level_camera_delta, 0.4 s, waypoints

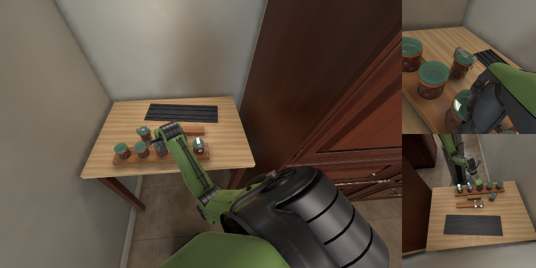R -201 608 427, -16 98 -8, -43 0 90, 39, tips 15 10 124, 16 83 125, 6 45 63, -10 43 56. Base. Camera 698, 0 77 64, 100 0 0

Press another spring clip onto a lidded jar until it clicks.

R500506499500500500505t500495500i501504500m500500500r500499501 B500500500
